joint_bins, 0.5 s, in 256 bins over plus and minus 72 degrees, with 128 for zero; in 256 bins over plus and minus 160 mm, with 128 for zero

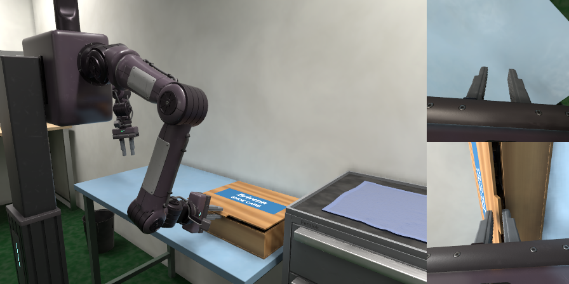R joints 12 74 -114 95 84 -9 -18, 291 -424 102, 94 0 -33, -33 0 -94, 14. L joints 97 62 -122 123 -59 -6 2, 362 216 173, 0 -14 -99, -57 81 -11, 31. Torso joints 860. Base. Camera -363 -1035 523, 71 68 -21, 69 -72 0

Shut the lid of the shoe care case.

118 124 140 122 127 130 129 32 128 128 128 128 128 128 128 72 128 128 128 128
